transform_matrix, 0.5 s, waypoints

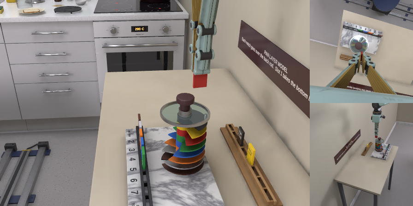R 897 -164 1139, 1 0 -100, -17 99 0, 4. Base. Camera 779 -788 1377, 3 88 -47, 100 -4 0
matrix: -0.985 -0.171 0.015 0.897 -0.171 0.985 0.005 -0.164 -0.015 0.002 -1.000 1.139; gripper: 0.004
base: 0.000 0.000 0.000

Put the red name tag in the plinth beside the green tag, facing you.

matrix: -0.872 0.489 0.000 0.820 0.489 0.872 -0.004 -0.219 -0.002 -0.004 -1.000 1.136; gripper: 0.000
